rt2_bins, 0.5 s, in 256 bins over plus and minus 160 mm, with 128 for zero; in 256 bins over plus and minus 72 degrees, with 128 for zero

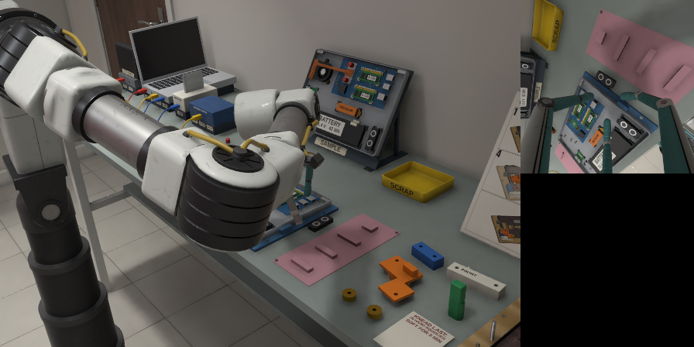R 454 -195 71, 38 28 -88, -91 -5 -41, 60, tips 0 -36 200, 31 18 200, -31 18 199. Base. Camera -90 -1066 680, 42 78 -46, 86 -51 -8

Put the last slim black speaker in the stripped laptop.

0 149 117 121 131 164 65 152 128 124 128 130 129 128 126 129 128 128 128 128
